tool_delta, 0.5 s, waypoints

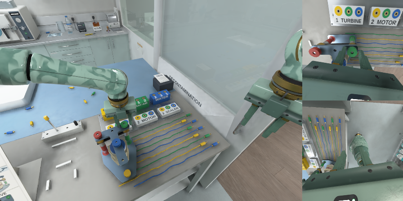R 282 285 212, 0 100 -1, 66 -1 -76, 41. L -113 435 341, 0 100 0, 97 0 25, 39. Base. Head 0 42. Camera 604, 0 67 74, 100 0 0

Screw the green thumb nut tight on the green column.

R500500500 L500500500500500500484 B500500500 E501501
